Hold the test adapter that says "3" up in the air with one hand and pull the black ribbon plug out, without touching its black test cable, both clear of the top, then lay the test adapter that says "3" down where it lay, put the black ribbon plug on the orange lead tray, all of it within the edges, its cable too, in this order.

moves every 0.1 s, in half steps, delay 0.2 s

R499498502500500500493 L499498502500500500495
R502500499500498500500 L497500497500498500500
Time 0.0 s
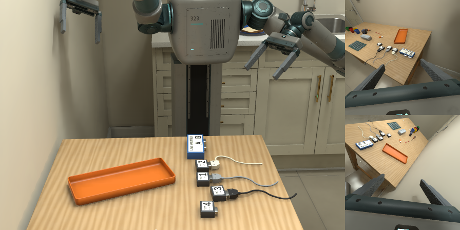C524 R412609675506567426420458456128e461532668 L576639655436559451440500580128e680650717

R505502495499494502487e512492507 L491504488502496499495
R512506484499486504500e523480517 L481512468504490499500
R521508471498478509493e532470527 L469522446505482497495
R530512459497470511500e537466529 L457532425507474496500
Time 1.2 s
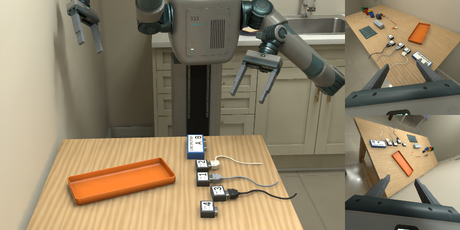C524 R425615658526566430453446431088e472527673 L559652624457568440416496555098e652658688

R545520442494456516493e526502497 L438546392511460495495
R545520442494456516500e525500500 L438548392511462495500
R545518444495456518494e529506492 L438546392511462495495e396464439
R545518444495456518500e533518483 L438546394509462494500e401450440
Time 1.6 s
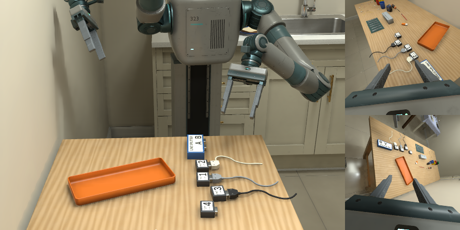C524 R432618648537567436477440423075e476529670 L549660606472573437407495536087e634659676

R545520444495456518493 L440546394509462494496e405434441
R545520444496456516500 L440546394509462495500e394436446
R543520445496454516500 L440544394509462495500e389426449
R542518447496458516500 L446548399509464495500e383434459
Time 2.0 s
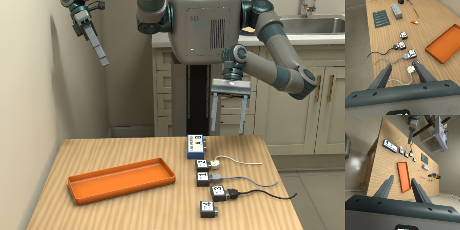C524 R438621640544569444499437422062e480531669 L540667591486577438402497518078e617653667

R537516453496460516500 L452550405507470496500e385436467
R531512463495468512500 L464552421506476498500e401450477
R524508475496476509500 L477552438504482499500e422464488
R517504485 L489544458e450476493
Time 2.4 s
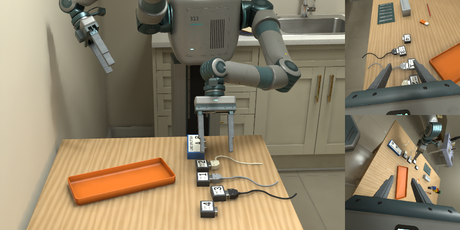C524 R445625630551573455525437427062e485535665 L529676572501581442400500497078e599642659

L497534472e472482495
L502522485e489490497
Le496494499
hold
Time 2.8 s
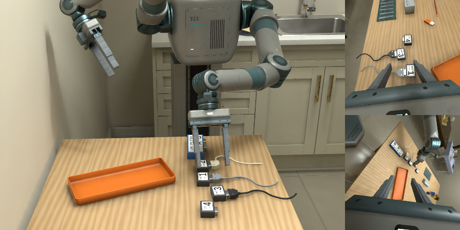C524 R447626627553574458533437429062e487537664 L527683565506582443400500491078e589637657

hold
hold
hold
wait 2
R503496505 L503496503
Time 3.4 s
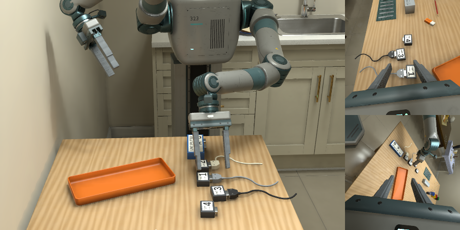C524 R447626627553574458533437430062e487537664 L527685564505582443400500491078e589636657

R503494505 L503496505
hold
L503496503
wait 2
L501500498500500500486
L502504493500500500478
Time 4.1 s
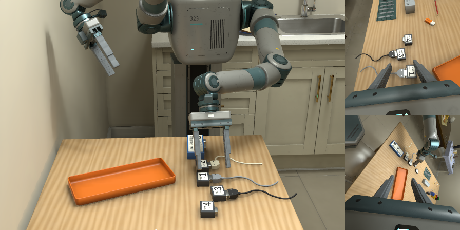C524 R447626628553574458533437430062e488537664 L527685564505582443400500491078e590636657

L504512484
L506518478
L507526473
L507532471498500501500
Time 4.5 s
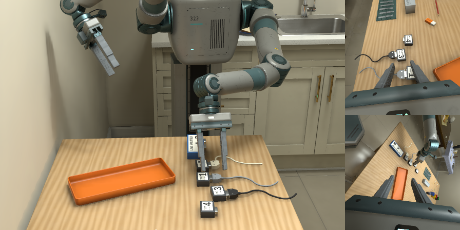C524 R447626628553574458533437430062e487537664 L528686563505582443400500491056e589636657

L507534473
L506534478
L504532484
L503530489
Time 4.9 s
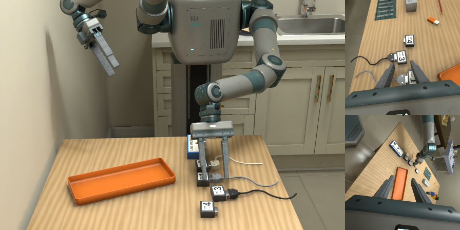C524 R447626627552574458533437430062e488537664 L529691558505582443400500491056e585636657

L504522493
L503514495
hold
hold
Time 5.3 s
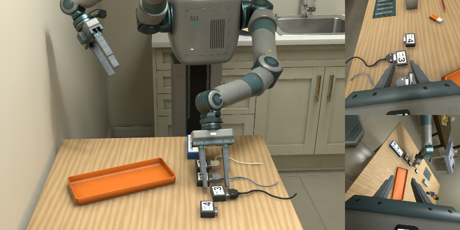C524 R447626628552574458533437430062e488537664 L529696556505582443400500491056e582638658

hold
L501498502500500500460
L501498502500500500460
L501498504500500500460
